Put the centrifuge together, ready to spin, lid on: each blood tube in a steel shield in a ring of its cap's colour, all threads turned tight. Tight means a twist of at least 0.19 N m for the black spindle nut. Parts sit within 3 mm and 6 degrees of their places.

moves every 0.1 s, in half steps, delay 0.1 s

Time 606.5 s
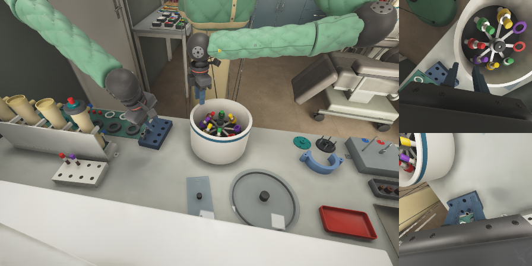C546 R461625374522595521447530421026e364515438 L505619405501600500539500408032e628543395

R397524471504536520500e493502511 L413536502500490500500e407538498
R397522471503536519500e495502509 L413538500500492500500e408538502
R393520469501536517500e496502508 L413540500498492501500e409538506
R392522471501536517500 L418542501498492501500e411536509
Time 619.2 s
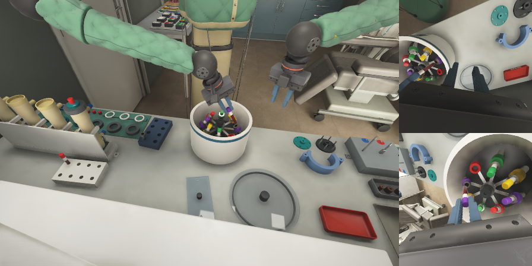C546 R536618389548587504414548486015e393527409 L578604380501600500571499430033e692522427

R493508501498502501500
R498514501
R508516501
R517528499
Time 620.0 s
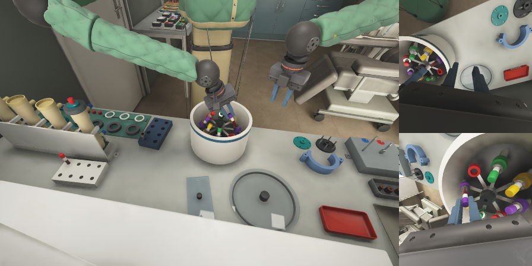C546 R539628388548588504413548486015e399534407 L578604380501600500571499430033e692522427

R529548497
R522536498
R516524500
R511518501
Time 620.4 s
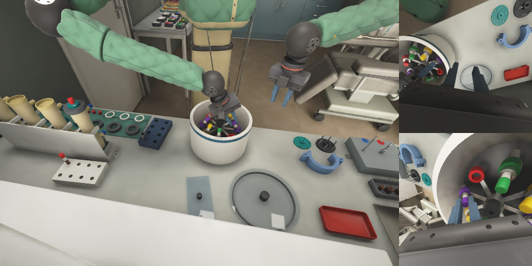C546 R543634387548588504413548486015e402537405 L578604380501600500571499430033e692522426

R511516501
R505506503
R500498503500500500511e505496496
R500496503
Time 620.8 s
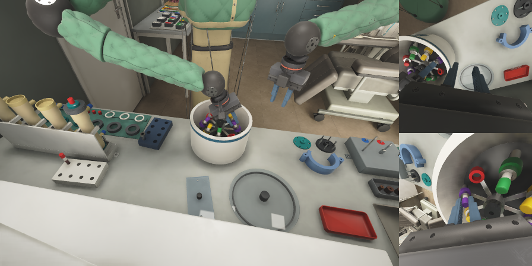C546 R543634387548588503413548486015e403538405 L578604380501600500571499430033e692523426

hold
hold
R497492505 L497496505500500500500
R490484506 L490498503
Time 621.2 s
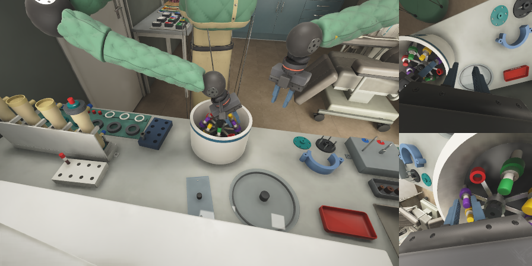C546 R544634387548588504413548486026e402537405 L578604380500600500571500430033e692522427

R483472504 L480502504
R469454503497496500500 L464506504500498500500
R453444503496490501500e460456515 L448508507
R425446492491482502500e451444523 L431510508500496500500
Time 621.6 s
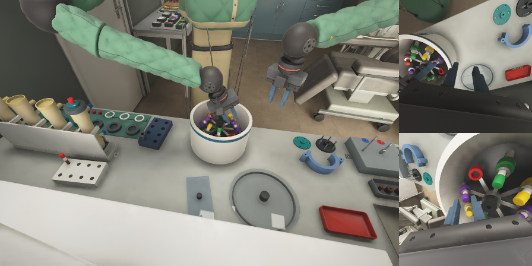C546 R540629388548588503413548485026e398534407 L575605381500600500572500430033e690524424

R405456480488474505500e439442533 L418512511500496500500
R390468472485468504500e438450541 L411514512500496500500
R389480473484464506500e439460546 L412514511500496500500
R389488473484464506500e445468546 L411516509500494500500
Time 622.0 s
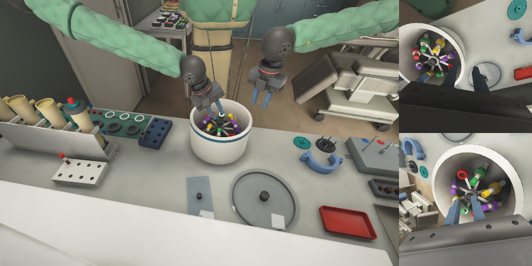C546 R519620383545589504417543463026e382520417 L557608382500600500574500432033e674529413

R394496474484464506500e454478544 L414514510498494501500e420526455
R394502474485462507500e459484542 L411514512498494501500e417522454
R400504474485462507500e466488537 L415510511500494500500e417524460
R404506476485462504500e471492534 L414510512500494500500e415530464
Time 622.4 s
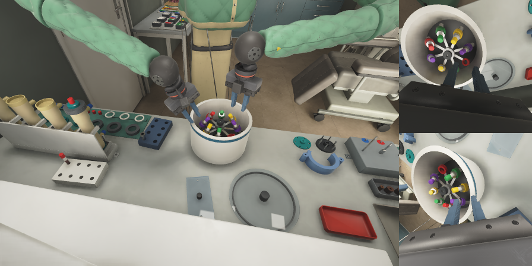C546 R499619378541591505427536442026e374516425 L541611384501600500576500435033e662532406

R407510476485462504500 L414508510498494501500e415526467
R410512477487462506500 L414508510498494501500
R410512477487460506500 L415510511500494500500
R411512475487460506500 L414514512500494500500
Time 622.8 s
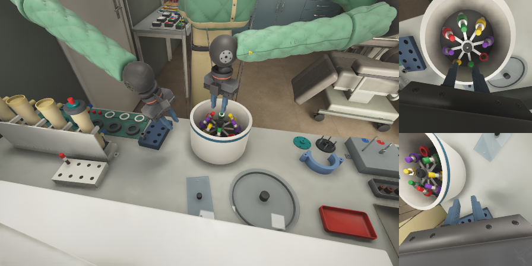C546 R479622373536593506445527421026e366514434 L522614385501600500579499439033e646537399

R413514477488462505500 L417518510498494501500
R413514477488462505500e490500513 L415524511498494501500e412530485
R413514477488460505500e493498511 L418526511498494501500e410526487
R415514477488460505500e496502508 L420530510500494500500e411528491
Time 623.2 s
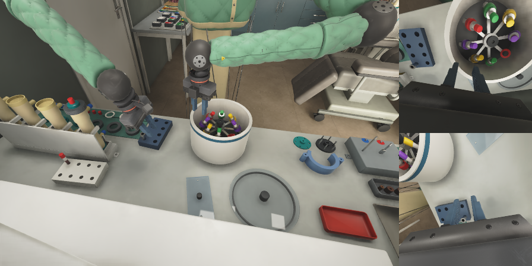C546 R460625367531595508468518407026e362514441 L504618387501600500582499442033e628543395

R412516480490460506500e495506509 L422532510500494500500e414534497
R411514481491462505500e496506508 L421532512498494501500e413534500
R410514479491460505500e497508505 L421534512498494501500e413532502
R409514482491460505500e497508505 L422536510498494501500e411532507
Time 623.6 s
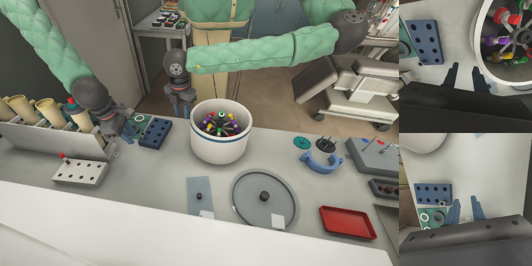C546 R440629362526596509498510400026e359513446 L485626389501600500584499446033e607550394

R406514482491460505500e498508504 L421536509500494500500e411532509
R406514482491460505500e501508502 L422536510500494500500e411532512
R405514483493460504500e502510499 L421538512e409532516
R405512486493460504500e502510499 L424536509498496501500e412530519
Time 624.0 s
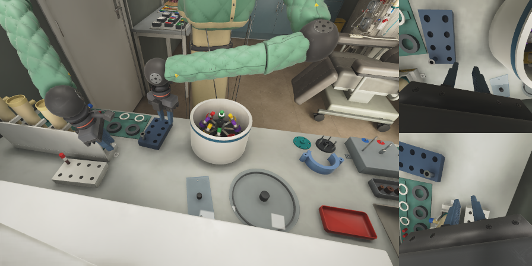C546 R420633358521597510527504404026e357514449 L469634391501600500587499450033e590556396

R398514487493460504500e503512497 L422538510500494503500e409530522
R397514490494460502500e503512497 L427538512
R391514492495460504500e505514493 L428538511498496501500
R387514499495460504500e503514497 L438536510
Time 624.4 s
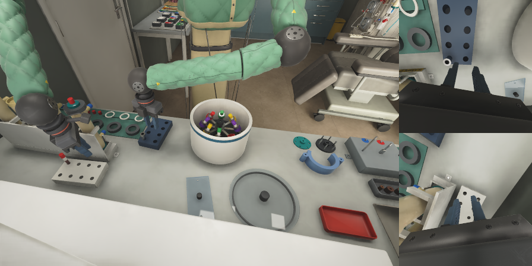C546 R398637355516598511553500415026e355514452 L452643393501600501588500452033e574561400

R390514509495462504500e502514499 L453530506498498501500
R397512527495466504500 L470524504498498501500
R416510540497470503500 L485516504
R447510539497482503500 L497504503
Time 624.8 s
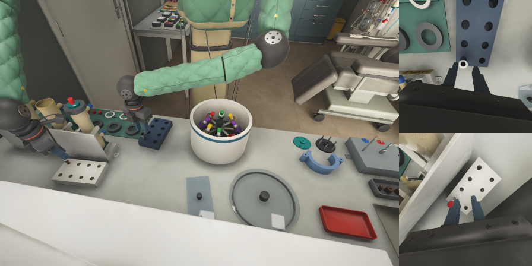C546 R376641358512599511573499432026e353515458 L443650393501600500589499454033e566564404

R476510531498492501500
R496506517
L503498500
hold
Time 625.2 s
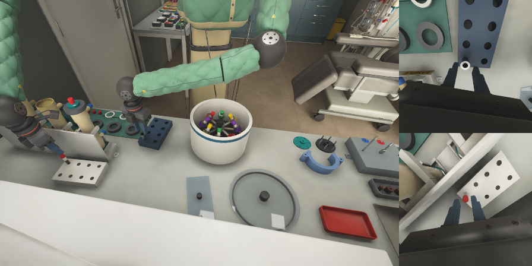C546 R371643363511599511577499436026e351515461 L443650394500600500589500454033e566564404

hold
hold
hold
R503494503 L504496505
